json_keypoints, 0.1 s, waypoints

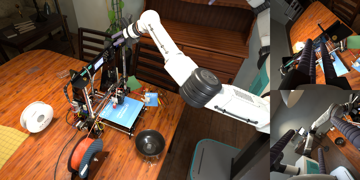R 493 -142 748, 19 98 -7, 98 -19 1, 116. L 873 90 512, 81 -5 -58, -31 -88 -36, 28. Camera 406 848 1003, 30 -65 -70, -91 -42 0
{"right": {"points": [470.6, -260.0, 756.8, 426.6, -129.6, 747.5, 560.1, -155.4, 749.5]}, "left": {"points": [775.5, 95.3, 581.6, 865.6, 68.4, 503.1, 880.6, 110.9, 520.8]}}

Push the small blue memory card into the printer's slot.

{"right": {"points": [469.8, -259.7, 757.2, 425.7, -129.3, 747.7, 559.3, -155.0, 749.9]}, "left": {"points": [787.1, 95.5, 580.0, 879.2, 73.0, 504.0, 890.9, 106.6, 518.0]}}
